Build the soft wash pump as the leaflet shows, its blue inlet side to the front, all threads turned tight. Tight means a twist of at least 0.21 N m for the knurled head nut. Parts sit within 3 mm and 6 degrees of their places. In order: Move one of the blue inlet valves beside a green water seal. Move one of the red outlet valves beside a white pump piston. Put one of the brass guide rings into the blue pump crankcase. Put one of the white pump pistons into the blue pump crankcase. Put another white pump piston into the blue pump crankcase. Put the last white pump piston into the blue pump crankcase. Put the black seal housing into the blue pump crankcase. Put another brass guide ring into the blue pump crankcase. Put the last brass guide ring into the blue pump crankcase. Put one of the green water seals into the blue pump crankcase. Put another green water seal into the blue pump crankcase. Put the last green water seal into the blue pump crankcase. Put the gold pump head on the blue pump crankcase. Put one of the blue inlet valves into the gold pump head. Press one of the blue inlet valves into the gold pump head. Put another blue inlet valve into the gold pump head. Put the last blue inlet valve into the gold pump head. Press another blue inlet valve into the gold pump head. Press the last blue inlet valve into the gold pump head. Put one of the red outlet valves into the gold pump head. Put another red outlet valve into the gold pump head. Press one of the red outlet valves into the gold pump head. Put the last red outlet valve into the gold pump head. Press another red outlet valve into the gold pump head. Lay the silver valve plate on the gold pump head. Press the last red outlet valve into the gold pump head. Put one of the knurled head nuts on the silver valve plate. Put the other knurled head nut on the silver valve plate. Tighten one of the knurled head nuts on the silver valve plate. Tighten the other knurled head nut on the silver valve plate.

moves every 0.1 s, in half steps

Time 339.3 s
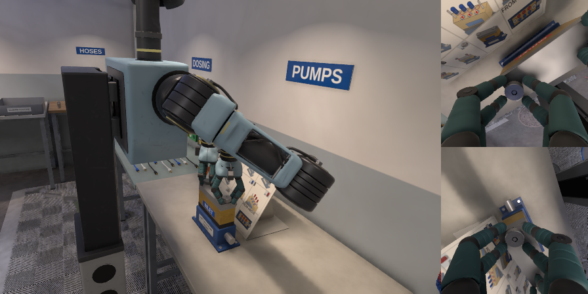C519 R511610442500600500401500485023t519480631i519520631m481520631r481480631e547566375 L494610471500600500492500400023t518520631i519480631m481480631r481520631e467540540

R498502499500362500500 L498502499500444500500
R500502500500360500500 L500504500500444500500
R500502500500360500500 L500504500500444500500
R500502500500360500500e522452514 L500504500500444500500
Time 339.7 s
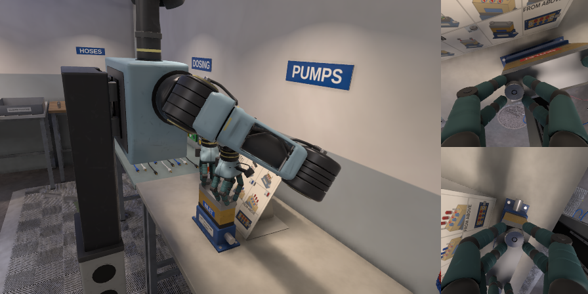C519 R511610442500600500442500419023t519480631i519520631m481520631r481480631e549561376 L494610471500600500524500403023t518520631i519480631m481480631r481520631e466542540

R498502499500362500500t500493500i500507500m500506500r500493500 L498502499501446498500t500507500i500493500m500493500r500507500
R498502499500362500500 L498502499501446498500
R498502499500362500500 L499502497500446500500
R497502501500360500500 L499504497500444500500t500502500e498490504
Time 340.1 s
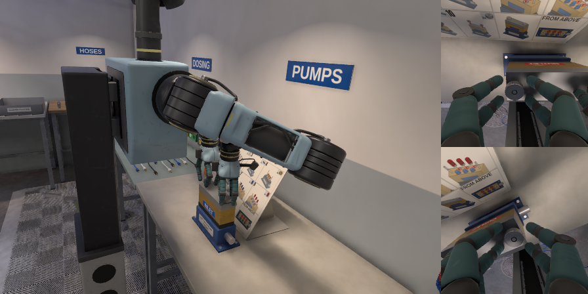C519 R511610442500600500517500401036t519474632i519526631m481525631r481474631e552555378 L494610471500600500553500415035t518526631i519474631m481474631r481526631e465544540

R499502502500360500500 L498504499500444500500r500501500
R500504500499360502500 L500502500500444500500
R500504500500362500500 L500502500500444500500
R500502500500362500500 L500502500500444500500
